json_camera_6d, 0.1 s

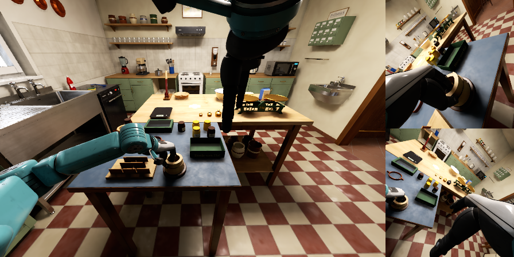R 74 -33 247, 0 86 51, 36 -47 80, 96, tips 15 -12 123, 21 106 124, 4 106 125. L -101 148 541, 2 85 53, -48 47 -74, 8, tips 15 -35 124, 24 -58 125, 7 -58 125. Camera 473, 0 -86 -51
{"right": {"position": [0.074, -0.033, 0.247], "rotation": [-0.932, -0.184, 0.312, 0.362, -0.471, 0.804], "gripper": 0.096, "thumb": [0.015, -0.012, 0.123], "index": [0.021, 0.106, 0.124], "middle": [0.004, 0.106, 0.125]}, "left": {"position": [-0.101, 0.148, 0.541], "rotation": [0.875, 0.237, -0.422, -0.484, 0.472, -0.737], "gripper": 0.008, "thumb": [0.015, -0.035, 0.124], "index": [0.024, -0.058, 0.125], "middle": [0.007, -0.058, 0.125]}}

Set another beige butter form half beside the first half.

{"right": {"position": [0.074, -0.033, 0.248], "rotation": [-0.932, -0.184, 0.312, 0.362, -0.471, 0.804], "gripper": 0.096, "thumb": [0.015, -0.012, 0.123], "index": [0.021, 0.106, 0.124], "middle": [0.004, 0.106, 0.125]}, "left": {"position": [-0.102, 0.148, 0.542], "rotation": [0.875, 0.237, -0.421, -0.483, 0.472, -0.737], "gripper": 0.000, "thumb": [0.015, -0.045, 0.121], "index": [0.023, -0.053, 0.123], "middle": [0.006, -0.054, 0.123]}}
